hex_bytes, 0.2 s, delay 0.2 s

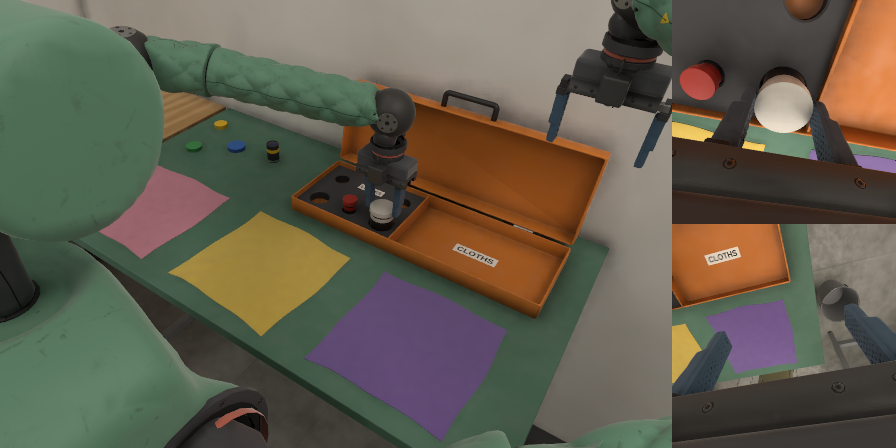R 374 375 651, 0 100 0, 82 0 -57, 110. L 105 644 861, 0 100 0, 82 0 -58, 52. Camera 714, 1 63 78, 100 -1 0

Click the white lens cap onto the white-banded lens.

8008008008008008000007FB8057CA800800800998
